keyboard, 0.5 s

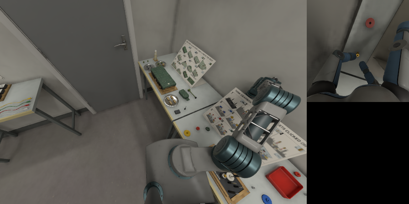R 655 698 437, 0 100 0, -100 0 -5, 18, tips 0 -19 158, 124 0 138, 0 18 157, -124 0 139. Base. Camera 755, 0 82 58, 100 0 0

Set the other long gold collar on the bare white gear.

> d1 f24 x1
